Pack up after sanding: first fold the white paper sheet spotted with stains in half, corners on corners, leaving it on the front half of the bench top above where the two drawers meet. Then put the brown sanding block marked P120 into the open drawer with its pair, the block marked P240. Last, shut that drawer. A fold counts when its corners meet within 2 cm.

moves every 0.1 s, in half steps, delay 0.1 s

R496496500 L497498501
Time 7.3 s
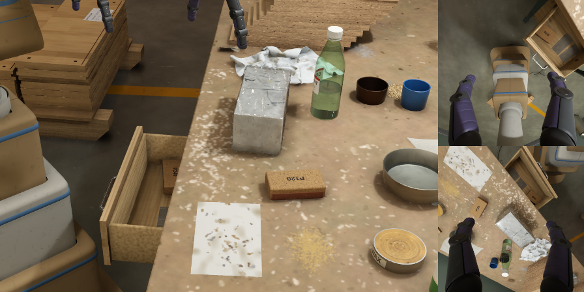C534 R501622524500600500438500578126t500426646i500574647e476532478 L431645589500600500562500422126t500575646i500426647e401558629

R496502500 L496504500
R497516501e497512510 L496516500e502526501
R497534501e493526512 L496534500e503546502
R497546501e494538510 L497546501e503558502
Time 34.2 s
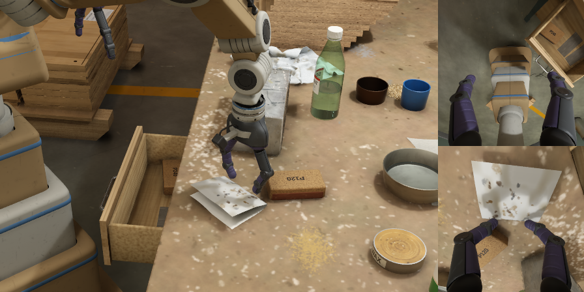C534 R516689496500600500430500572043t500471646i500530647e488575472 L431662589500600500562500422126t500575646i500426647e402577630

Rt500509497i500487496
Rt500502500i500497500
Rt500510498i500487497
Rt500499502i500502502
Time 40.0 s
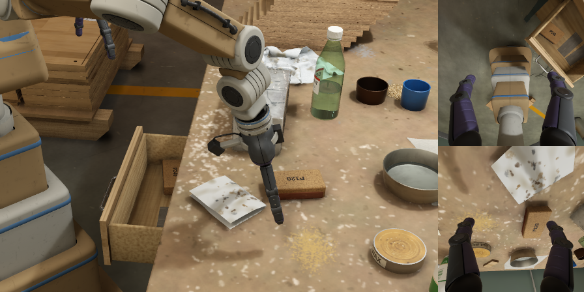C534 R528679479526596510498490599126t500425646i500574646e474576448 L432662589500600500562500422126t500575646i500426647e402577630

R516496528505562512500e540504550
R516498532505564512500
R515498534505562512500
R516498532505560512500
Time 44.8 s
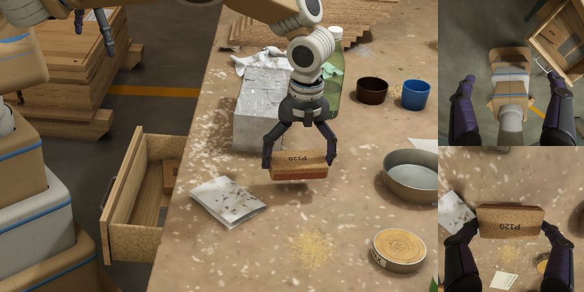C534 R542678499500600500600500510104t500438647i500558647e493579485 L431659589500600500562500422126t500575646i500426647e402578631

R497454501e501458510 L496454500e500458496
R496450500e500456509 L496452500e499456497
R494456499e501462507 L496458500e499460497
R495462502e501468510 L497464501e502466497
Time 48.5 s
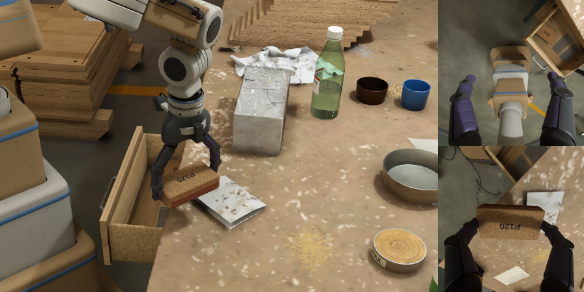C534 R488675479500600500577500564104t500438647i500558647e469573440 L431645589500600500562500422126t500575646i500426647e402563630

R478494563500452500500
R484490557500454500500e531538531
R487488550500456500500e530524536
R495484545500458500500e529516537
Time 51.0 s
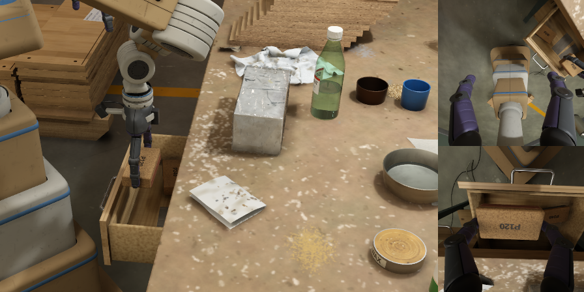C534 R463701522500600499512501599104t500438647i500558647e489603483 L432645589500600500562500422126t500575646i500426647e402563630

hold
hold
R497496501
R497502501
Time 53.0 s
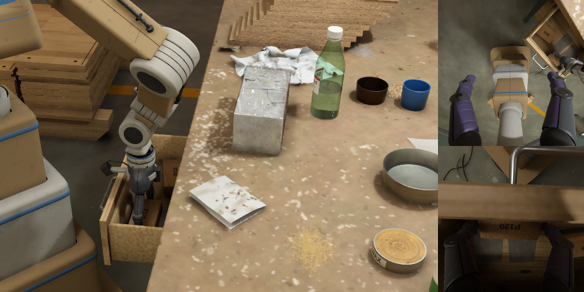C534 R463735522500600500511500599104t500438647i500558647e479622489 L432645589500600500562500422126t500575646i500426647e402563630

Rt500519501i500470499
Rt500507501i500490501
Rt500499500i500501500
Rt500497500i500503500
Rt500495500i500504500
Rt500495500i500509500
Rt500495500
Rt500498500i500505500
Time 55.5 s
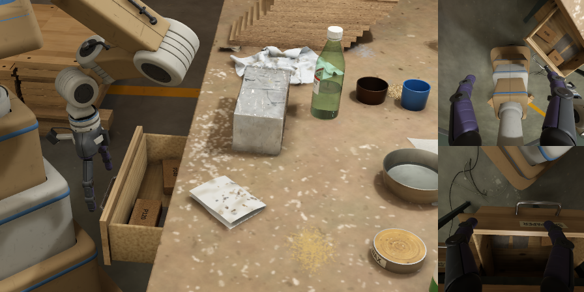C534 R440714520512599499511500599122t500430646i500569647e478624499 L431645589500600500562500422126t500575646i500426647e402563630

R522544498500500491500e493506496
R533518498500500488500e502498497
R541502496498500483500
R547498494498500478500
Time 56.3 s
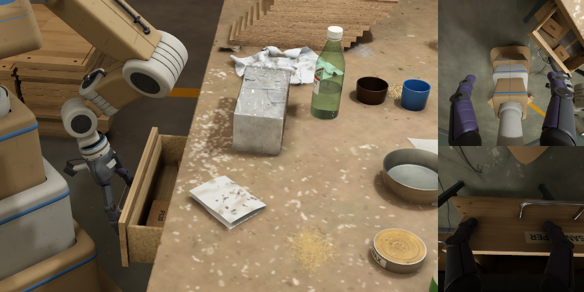C534 R456726518537593496511500599122t500430646i500569647e474629498 L431645589500600500562500422126t500575646i500426647e402563630

R580498493497500461500
R578498492496500463500
R577498493496500463500
R571498492496500466500
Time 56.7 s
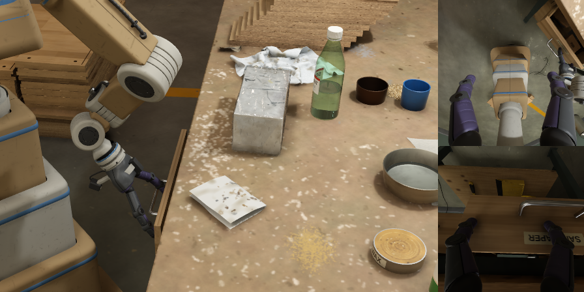C534 R474726516561579493511500599122t500430646i500569647e472631500 L431645589500600500562500422126t500575646i500426647e402563630

R564498493496500470500
R554498494497500477500e491504527
R539498497499500486500i500499500
R529496498500500491500
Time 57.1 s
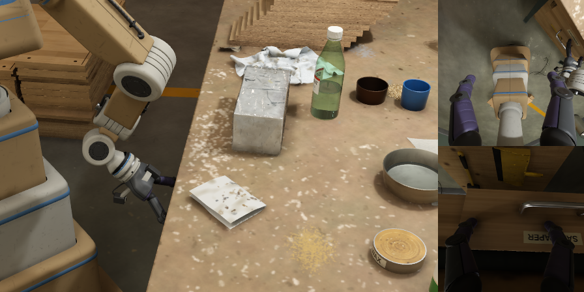C534 R487726515576565491511500599123t500430646i500570647e469633504 L432645589500600500562500422126t500575646i500426647e402563630

R517496498500500496500t500501500
R510496499
R505498498i500499500
Rt500501500
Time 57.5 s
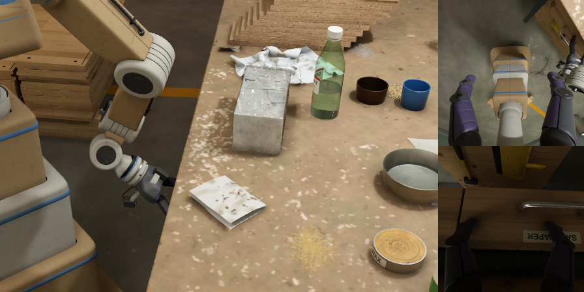C534 R492726514579561491511500599123t500430646i500569646e469633506 L432645589500600500562500422126t500575646i500426647e402563630

R503498499
R503498499
Rt500502500i500498501
R503496499
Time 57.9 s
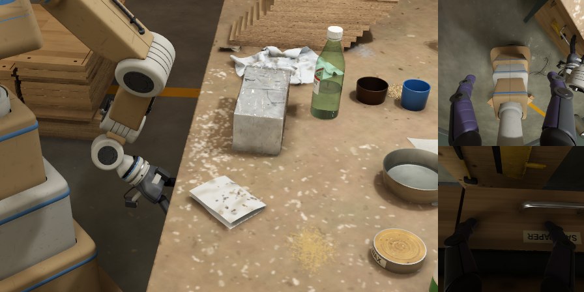C534 R493726514579561491511500599123t500430646i500570646e469632506 L431645589500600500562500422126t500575646i500426647e402563630

hold
Rt500502501
Ri500497501
hold
R503498499t500502501
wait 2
R479490500501500507500t500497501i500502501
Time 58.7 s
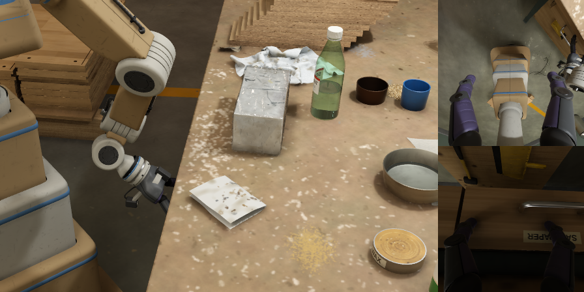C534 R493726514579561491511500599123t500430646i500570646e470632506 L431645589500600500562500422126t500575646i500426647e402563630

R454482499501500514500t500496501i500503501
R428476501502500522500i500504500
R417472501502500524500t500498500i500502500
R414470502502500524500i500501500
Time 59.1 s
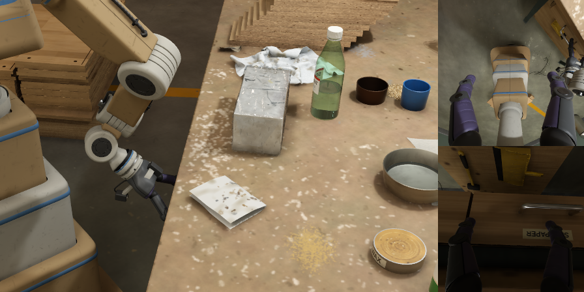C534 R485723514572568492511500599126t500426647i500573647e471631500 L432645589500600500562500422126t500575646i500426647e402563630

R420472503503500523500
R432476503503498520500
R448480503501498514500
R469488501502500508500
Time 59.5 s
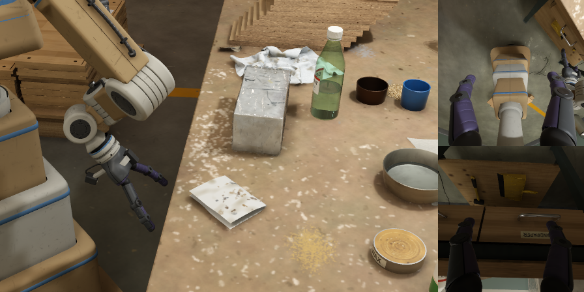C534 R469718515560580493511500599126t500425646i500574647e468634487 L431645589500600500562500422126t500575646i500426647e402563630

R487494499
R495496502
hold
hold
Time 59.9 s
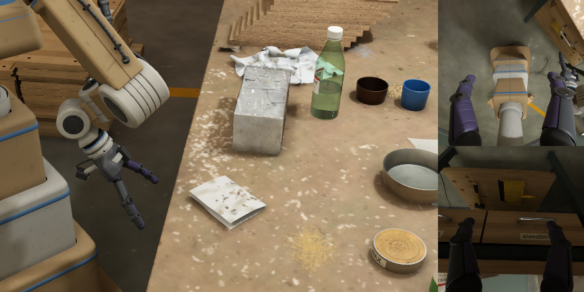C534 R466717515557582494511500599126t500425646i500574647e466634484 L432645589500600500562500422126t500575646i500426647e402563630

hold
hold
hold
hold
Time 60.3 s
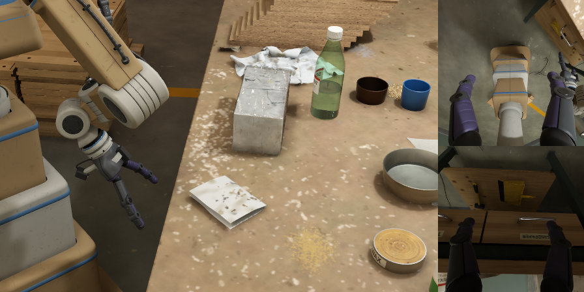C534 R465717515557582494511500599126t500425646i500574647e466635484 L431645589500600500562500422126t500575646i500426647e402563630

hold
hold
hold
hold
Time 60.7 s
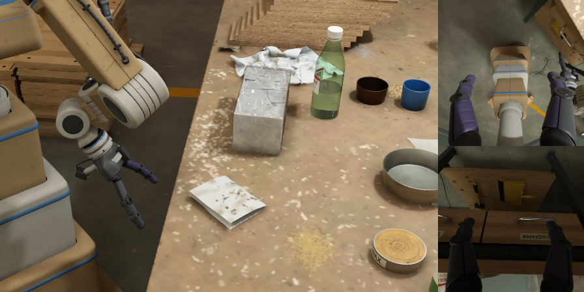C534 R465717515557582494511500599126t500425646i500574647e466635484 L432645589500600500562500422126t500575646i500426647e402563630

done
